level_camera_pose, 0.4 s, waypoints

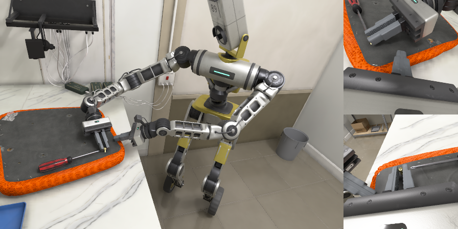R -190 631 687, 49 44 -75, -83 -2 -56, 11. L -151 637 754, -91 42 1, 1 0 100, 0. Camera 713, 7 54 84, 99 -14 0
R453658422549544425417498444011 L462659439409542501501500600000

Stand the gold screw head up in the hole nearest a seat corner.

R453659422549544425417498444000 L463661438410544501501500600000
